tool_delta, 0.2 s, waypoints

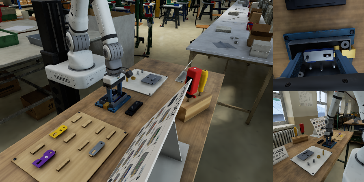R -93 465 716, 0 100 0, -49 0 -87, 67. Base. Camera 490, 1 52 86, 100 -2 0

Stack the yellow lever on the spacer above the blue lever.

R499501482500501500500 B500500500
